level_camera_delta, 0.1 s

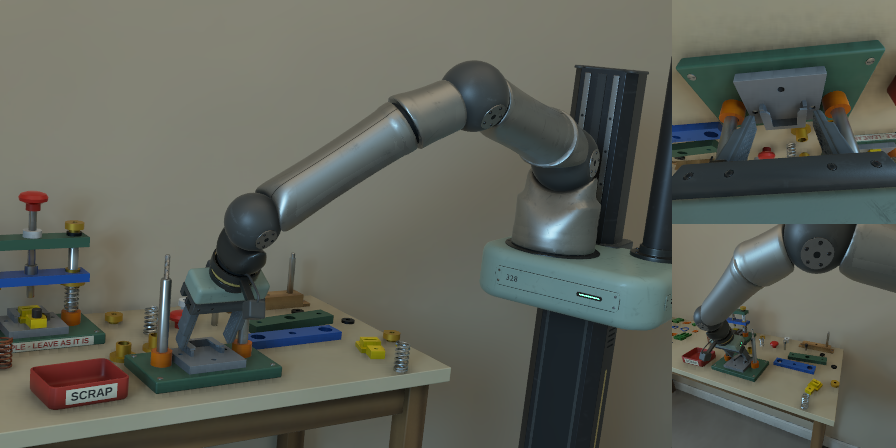R -148 447 1356, -27 87 42, -84 0 -55, 66. Base. Camera 1304, 2 19 98, 100 -9 0

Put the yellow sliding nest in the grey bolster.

R523487486500501500500
